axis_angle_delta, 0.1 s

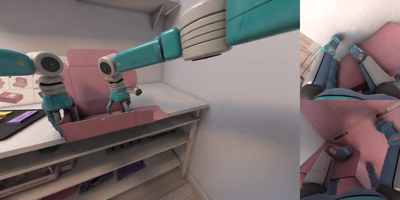R 601 -69 824, 19 -12 -98, -22 96 -16, 48, tips 0 -4 121, 62 0 123, 0 57 123, -11 0 123. L 565 144 826, -1 0 -100, 100 0 -1, 38, tips 0 5 127, 29 0 132, 0 -47 131, -30 0 132. Base. Head -21 23. Camera 162 -33 1058, 86 -33 -39, -36 -93 0

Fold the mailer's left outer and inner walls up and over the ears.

right position: -0.1 -0.1 -1.2; rotation: -0.67 -0.70 0.24 1.1; gripper: 3.3; thumb: 0.0 0.8 -0.4; index: 0.0 0.0 0.1; middle: 0.0 0.1 0.0; ring: 1.4 0.0 -0.7
left position: 0.0 0.0 0.0; rotation: 0.79 -0.01 -0.61 0.1; gripper: 7.7; thumb: 0.0 2.2 0.4; index: 1.5 0.0 0.0; middle: 0.0 -1.9 -0.4; ring: -1.4 0.0 0.0
base: 0.0 0.0 0.0
